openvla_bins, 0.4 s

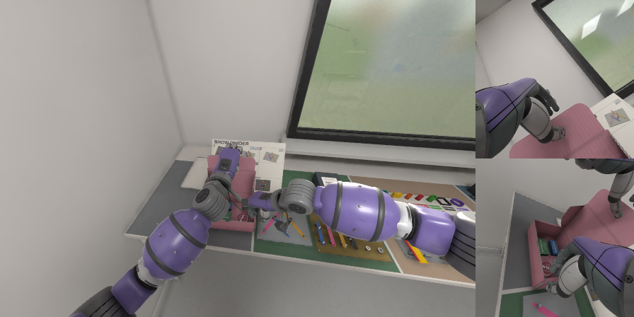R 70 211 568, 0 78 63, -75 -41 51, 17, tips 15 31 125, 21 63 125, 4 64 125, -13 64 121. L 0 0 576, 19 -6 98, -13 99 9, 31, tips 15 -24 124, 21 -70 125, 4 -70 125, -13 -71 122. Base. Camera 636, 0 -77 -64

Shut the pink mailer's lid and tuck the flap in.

130 135 138 128 127 127 46 128 128 128 128 128 128 128 128 128 128 128 128 130 134 140 131 125 126 83 128 128 128 128 128 128 128 128 128 128 128 128 128 128 128
